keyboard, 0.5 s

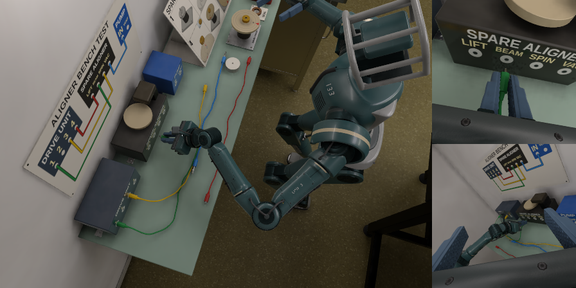R 183 830 769, -83 13 -55, -46 39 80, 110. L -159 1167 487, -76 60 25, 32 0 95, 13. Base. Camera 1229, 2 93 37, 100 -2 0

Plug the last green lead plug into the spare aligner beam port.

L> a9 f2 w2 x13
